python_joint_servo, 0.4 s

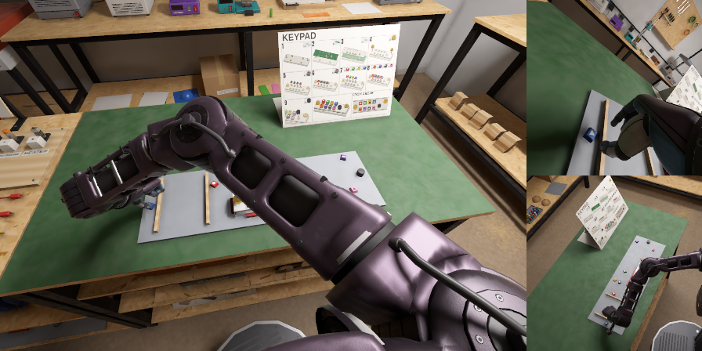R joints 91 -14 -122 67 68 -82 125, 535 106 52, 3 -4 -100, 81 -58 5, 15, tips 12 20 104, 12 59 105, 5 36 62, -8 34 55, -18 33 50. Torso joints 724. Base. Head -24 52. Camera 121 -30 559, 57 -25 -78, -40 -92 0
arm.servo_j([1.588, -0.248, -2.126, 1.170, 1.191, -1.423, 2.180])
arm.gripper.move(0.015)
arm.move_thumb(0.012, 0.020, 0.104)
arm.move_index(0.012, 0.059, 0.105)
arm.move_middle(0.005, 0.036, 0.062)
arm.move_ring(-0.008, 0.034, 0.055)
arm.move_little(-0.018, 0.033, 0.050)
torso.move(0.724)
base.move(0.000, 0.000, 0.000)
head.move(-0.412, 0.900)

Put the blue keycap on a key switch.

arm.servo_j([1.532, -0.313, -2.126, 1.024, 1.178, -1.409, 2.134])
arm.move_little(-0.018, 0.033, 0.049)
head.move(-0.410, 0.901)
